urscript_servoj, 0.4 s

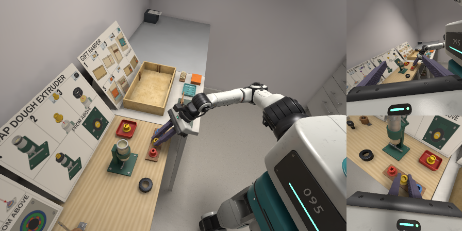R joints -44 52 36 133 -125 56 9, 399 -403 34, 66 10 -75, 14 -99 0, 23. L joints 12 61 8 136 129 -49 138, 347 101 348, 22 -97 -7, -97 -21 -10, 128. Torso joints 366. Base. Camera 497 73 721, -21 -65 -73, -98 19 12
servoj([-0.7682, 0.9141, 0.6203, 2.3126, -2.1842, 0.9735, 0.1630]) # right
rq_move(208) # right
servoj([0.2010, 1.0679, 0.1405, 2.3720, 2.2450, -0.8541, 2.4056]) # left
rq_move(0) # left
set_torso([0.366])
set_base([0.000, 0.000, 0.0000])

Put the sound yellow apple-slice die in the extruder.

servoj([-0.7447, 0.9501, 0.6827, 2.3440, -2.1317, 1.0470, 0.1966]) # right
rq_move(252) # right
